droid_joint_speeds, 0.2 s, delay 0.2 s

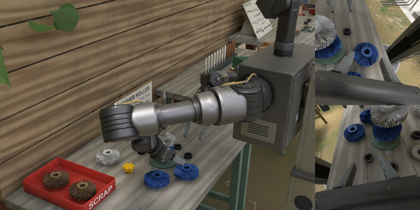R joints 55 40 -75 110 -51 5 -132, 415 -67 80, -13 76 -64, 99 17 0, 60. L joints 88 53 -122 120 -27 20 -136, 357 171 107, -25 -72 -64, -94 33 0, 66. Torso joints 701. Camera -325 1299 914, 51 -76 -41, -83 -56 0

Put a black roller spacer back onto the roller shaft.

[-0.10, -0.22, -0.07, -0.12, 0.07, -0.18, -0.05, 0.45, 0.00, 0.00, 0.00, -0.01, 0.00, 0.01, -0.01, 0.40, -0.001]
